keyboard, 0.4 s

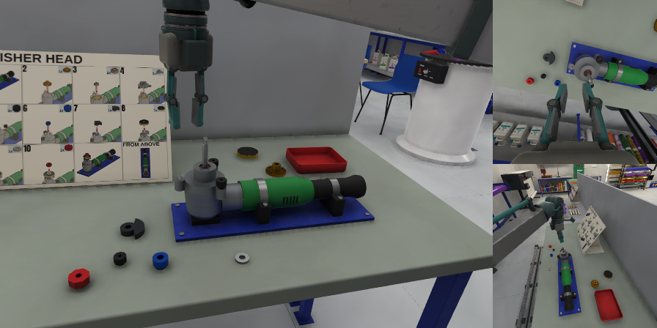R -88 186 548, -1 100 0, 87 1 50, 27. Base. Camera 403, 3 44 90, 100 -7 0

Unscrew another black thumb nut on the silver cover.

> d28 f30 w37 e23
